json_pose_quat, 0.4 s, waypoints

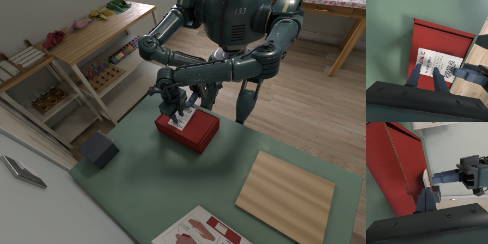R 443 -6 104, 97 -3 -25, 25 -1 97, 0. L 526 -3 118, -5 0 -100, -100 4 5, 31. Base. Camera 855 338 704, -43 -42 -80, -55 82 -14
{"right": {"position": [0.443, -0.006, 0.104], "rotation": [0.438, 0.568, 0.550, 0.427], "gripper": 0.000}, "left": {"position": [0.526, -0.003, 0.118], "rotation": [0.018, 0.693, -0.720, -0.015], "gripper": 0.031}, "base": [0.000, 0.000, 0.000]}

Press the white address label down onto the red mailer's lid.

{"right": {"position": [0.440, -0.006, 0.090], "rotation": [0.438, 0.568, 0.551, 0.427]}, "left": {"position": [0.526, -0.007, 0.086], "rotation": [0.017, 0.694, -0.720, -0.013]}}
